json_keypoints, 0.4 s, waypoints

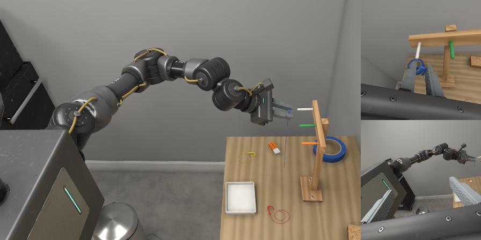R 427 -80 563, -35 93 -12, 93 33 -16, 110. L 615 517 323, 82 22 -53, -1 -92 -39, 19. Camera 524 -303 1082, -21 71 -68, 98 14 -16
{"right": {"points": [469.3, -191.4, 577.1, 366.9, -101.2, 573.5, 487.9, -58.5, 552.2]}, "left": {"points": [516.9, 490.2, 386.8, 614.8, 498.9, 315.4, 615.0, 534.5, 330.5]}}

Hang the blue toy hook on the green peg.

{"right": {"points": [470.6, -192.1, 576.5, 368.3, -101.9, 573.0, 489.3, -59.3, 551.6]}, "left": {"points": [523.0, 434.9, 386.5, 620.8, 452.3, 318.5, 620.9, 470.7, 326.4]}}
